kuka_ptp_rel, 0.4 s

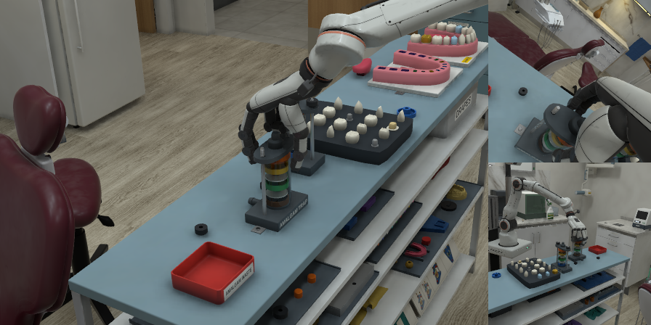R joints -5 12 99 -40 45 36, 698 12 132, 0 0 -100, 91 -42 0, 69, tips 21 21 176, 34 112 178, 9 112 178, -14 57 94, -30 55 84. Torso joints 482. Base. Camera 558 1311 802, 14 -88 -46, -99 -13 -5

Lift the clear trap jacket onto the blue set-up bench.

GRIP(47.7)
SET_thumb({thumb_x -0.1, thumb_y 12.6, thumb_z 0.0})
SET_index({index_x 0.0, index_y -12.1, index_z 0.0})
SET_middle({middle_x 0.0, middle_y -12.1, middle_z 0.0})
